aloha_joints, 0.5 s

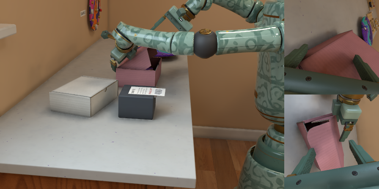R joints 125 3 -97 96 101 -105 40, 562 50 1047, 69 -4 -72, 72 -4 69, 80. L joints 95 14 -73 38 143 -81 4, 707 45 950, 11 -78 -62, -59 -55 59, 109. Torso joints 232. Base. Camera 490 1456 1285, 9 -94 -32, -99 -11 3
[1.650, 0.243, -1.276, 0.657, 2.503, -1.414, 0.064, 0.99, 2.178, 0.053, -1.691, 1.668, 1.757, -1.830, 0.706, 0.73, 0.232, 0.000, 0.000, 0.000]

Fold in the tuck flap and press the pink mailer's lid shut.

[1.649, 0.247, -1.279, 0.666, 2.503, -1.409, 0.078, 0.99, 2.081, 0.045, -1.741, 1.626, 1.608, -1.769, 0.688, 0.73, 0.232, 0.000, 0.000, 0.000]
